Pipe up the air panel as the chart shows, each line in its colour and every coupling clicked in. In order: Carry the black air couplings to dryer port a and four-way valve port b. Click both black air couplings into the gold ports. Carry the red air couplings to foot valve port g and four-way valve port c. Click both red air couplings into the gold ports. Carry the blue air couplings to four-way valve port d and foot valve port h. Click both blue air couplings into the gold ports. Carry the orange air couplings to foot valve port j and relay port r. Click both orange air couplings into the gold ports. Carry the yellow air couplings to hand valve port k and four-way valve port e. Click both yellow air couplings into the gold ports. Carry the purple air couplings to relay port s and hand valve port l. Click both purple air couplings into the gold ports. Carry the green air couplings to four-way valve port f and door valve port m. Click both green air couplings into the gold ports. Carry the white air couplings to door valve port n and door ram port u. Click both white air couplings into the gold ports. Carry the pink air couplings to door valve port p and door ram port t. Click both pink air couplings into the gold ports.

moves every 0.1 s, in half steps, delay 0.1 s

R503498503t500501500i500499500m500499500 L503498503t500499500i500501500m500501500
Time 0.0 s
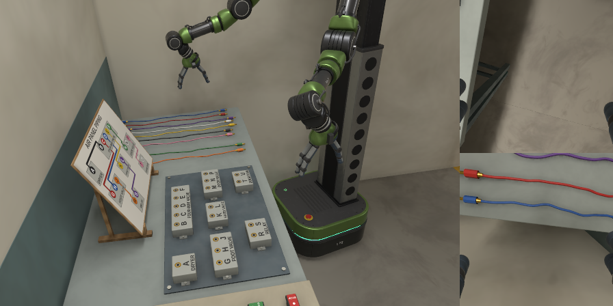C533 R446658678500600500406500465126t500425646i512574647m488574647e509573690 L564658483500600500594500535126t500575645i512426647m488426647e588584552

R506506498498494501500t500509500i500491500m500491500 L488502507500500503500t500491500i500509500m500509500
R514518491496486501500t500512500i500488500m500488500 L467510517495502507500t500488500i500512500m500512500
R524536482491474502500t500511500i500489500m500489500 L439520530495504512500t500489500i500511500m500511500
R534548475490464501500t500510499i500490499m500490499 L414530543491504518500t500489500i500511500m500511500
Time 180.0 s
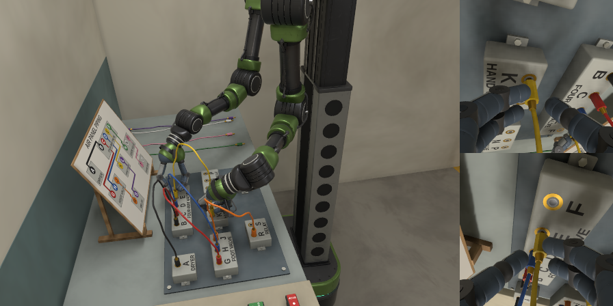C533 R442680492501587450589522540016t500483645i512515646m488518646e510628595 L476680464465586536409477467016t500517645i512485646m488482646e546630528

Lm500501500
Rt500499500
Rt500505500i500495500m500495500 L501500502t500496500i500504500m500504500
L500500500
R501500504i500495500m500495500 Lt500496500i500504500m500504500
Rt500505500i500494500m500495500 Lt500496500i500505500m500504500
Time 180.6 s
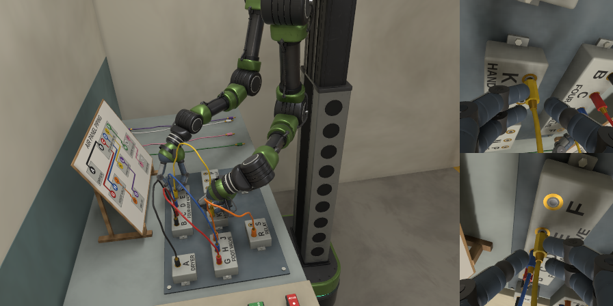C533 R442680492501586450589522539011t500486645i512514647m488514647e510628595 L476680464465586536409477467013t500515645i512486646m488485646e546630528

Rt500505500i500495500m500495500 Lt500496500m500504500
Rt500505500i500494500m500495500 Lt500496500i500505500m500504500
R498500501t500505500i500495500m500494500 L500500500t500496500i500499500m500505500
R494504499t500506498i500494498m500494498 L496504498t500496500i500499500m500505500
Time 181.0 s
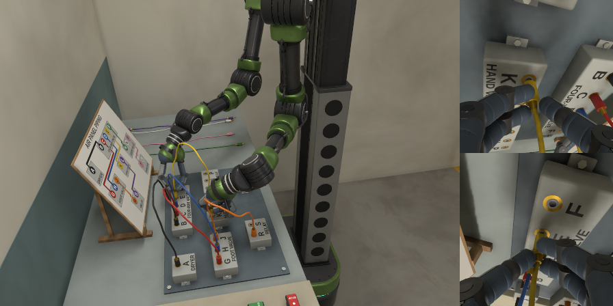C533 R442680492501587450589522540001t500491646i512508647m488510647e511628595 L476680464465586536409477467004t500511645i512490647m488489646e546630528

R490508498t500519490i500484493m500484493 L495510497t500495500m500500501
R490514498t500530480i500475486m500475486 L493514495t500489495i500510496m500509496
R490520498501500502500t500532478i500475485m500472484 L493520495t500478487i500520491m500519491
R490524501t500528480i500481488 L493524495t500469479i500528486m500526486
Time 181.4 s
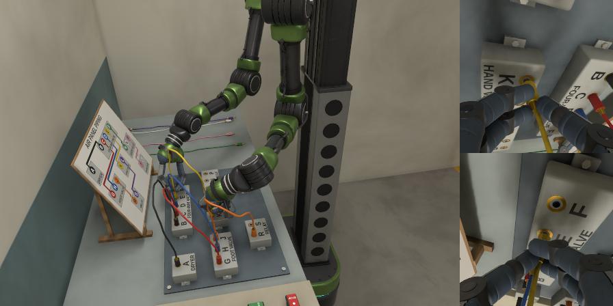C533 R441680492501586449589522539000t500495644i512500644m488510648e510628594 L475680463465586537409477467001t500508646i512490646m488490647e546631527

R491526502t500526482 L493526495499500498500i500527486
R493530504 L492530496t500473481i500520489m500527486
R495532504t500525484 L492532494t500476483
R497536503 L495534494
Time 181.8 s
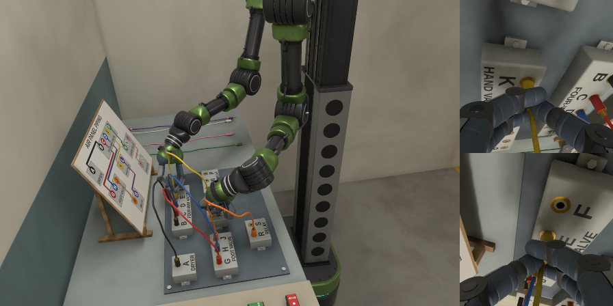C533 R440681492501586448589523539000t500498642i512499643m488507646e509627593 L475681464465586538408477467000t500503642i512501642m488490646e545631526

L495528494
R500534503 L495528497
L493528495
R497534505 L492526491
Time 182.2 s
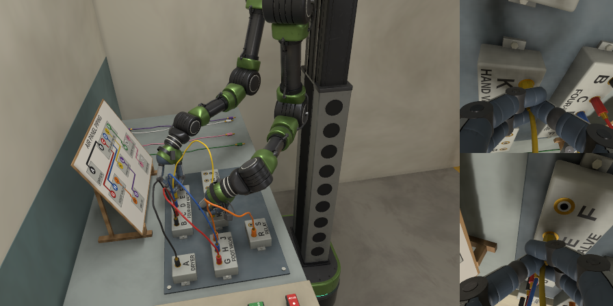C533 R440681491500585448589524539000t500499641i512498643m488505645e508627593 L474682464465586538408477467000t500503642i512501642m488491645e545631525

R496532508 L497526490
R502532512 L499526490
R503532510 L501526492
R505532509 L501526494
